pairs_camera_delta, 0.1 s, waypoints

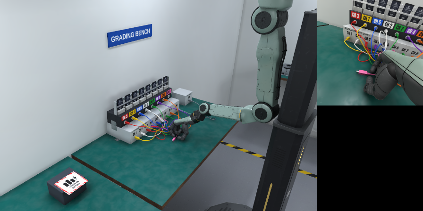R 107 202 1536, -26 95 17, -76 -31 57, 6, tips 23 40 127, 23 78 130, 8 52 87, -13 48 79. Base. Camera 860, 2 -90 -45

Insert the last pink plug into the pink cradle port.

position x=+0 y=+3 z=+0 rotation rx=-0.1 ry=-0.2 rz=-0.2 grip=+13 thumb thumb_x=-1 thumb_y=-12 thumb_z=+2 index index_x=-1 index_y=+1 index_z=+0 middle middle_x=+0 middle_y=+0 middle_z=+2 ring ring_x=+0 ring_y=+0 ring_z=+1 | base forward=+1 left=+0 turn_left=+0.1
